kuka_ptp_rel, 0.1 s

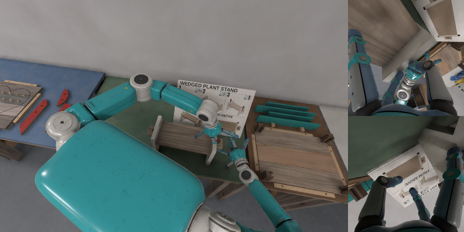R joints 23 66 -55 109 113 10 -66, 490 -247 80, 76 60 -26, 5 34 94, 24, tips 0 -19 123, 93 0 111, 0 19 123, -95 0 110. L joints 91 7 -74 78 -100 67 109, 411 -170 177, 13 -36 -92, 94 34 0, 19, tips 0 16 123, 96 0 109, 0 -16 123, -96 0 109. Torso joints 481. Base. Camera -15 -167 878, 50 28 -82, 52 -86 2

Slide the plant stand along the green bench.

R: PTP_REL {A1 -0.05, A2 0.02, A3 0.36, A4 0.14, A5 0.30, A6 -0.34, A7 0.61}
R: GRIP(24.0)
L: PTP_REL {A1 -0.08, A2 -0.02, A3 -0.09, A4 0.03, A5 -0.10, A6 -0.08, A7 0.05}
L: GRIP(43.8)
